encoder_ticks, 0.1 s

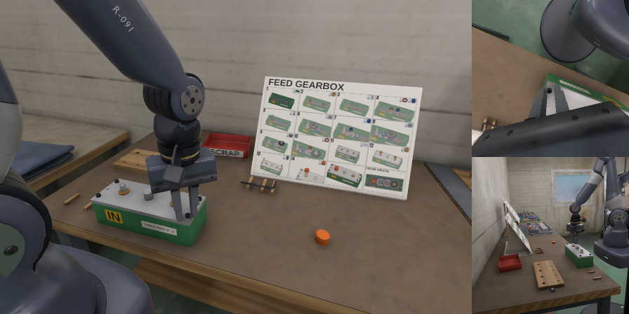R joints 22 17 127 0 36 -62, 293 -91 81, 0 0 -100, -64 77 0, 17. Torso joints 542. Base. Camera -19 -273 394, 85 24 -48, 28 -96 2
2295,2239,3497,2053,2453,1348,17,542,0,0,2048

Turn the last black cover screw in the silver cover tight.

2293,2239,3498,2046,2451,1049,17,542,0,0,2048
